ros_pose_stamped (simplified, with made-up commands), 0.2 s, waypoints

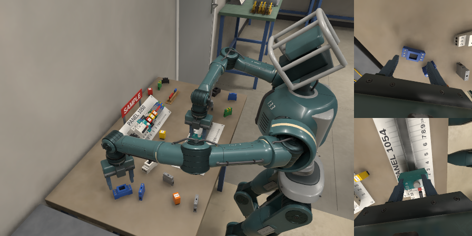R 393 55 96, 0 -1 -100, -100 0 0, 44. L 587 394 75, -1 1 -100, -69 -73 0, 72. Base. Camera 137 962 915, 29 -74 -61, -93 -37 1
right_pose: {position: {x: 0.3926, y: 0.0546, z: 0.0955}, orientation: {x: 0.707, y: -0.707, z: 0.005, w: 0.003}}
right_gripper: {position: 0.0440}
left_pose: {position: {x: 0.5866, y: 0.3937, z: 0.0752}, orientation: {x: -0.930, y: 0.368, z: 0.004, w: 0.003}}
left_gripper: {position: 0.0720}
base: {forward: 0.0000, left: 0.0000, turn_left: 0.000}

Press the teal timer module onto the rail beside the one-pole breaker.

right_pose: {position: {x: 0.3925, y: 0.0547, z: 0.0960}, orientation: {x: 0.708, y: -0.706, z: 0.004, w: 0.003}}
right_gripper: {position: 0.0331}
left_pose: {position: {x: 0.5865, y: 0.3938, z: 0.0753}, orientation: {x: -0.930, y: 0.368, z: 0.004, w: 0.002}}
base: {forward: -0.0001, left: 0.0000, turn_left: 0.000}
